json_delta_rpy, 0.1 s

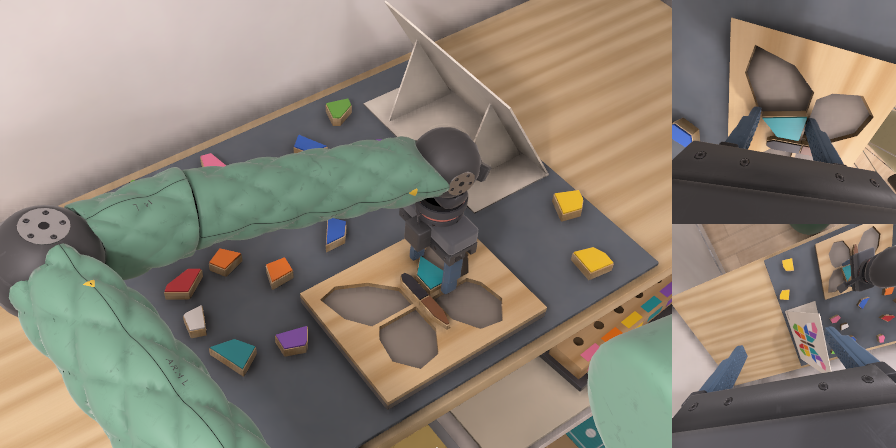R 666 -391 431, 0 0 -100, 0 100 0, 110. L 620 -122 41, 0 0 -100, -99 -11 0, 63. Camera -71 392 1092, 59 -31 -75, -46 -89 0

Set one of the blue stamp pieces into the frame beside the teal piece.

{"left": {"position": {"x": 0.2, "y": 0.3, "z": 3.2}, "grip": 0.66}}
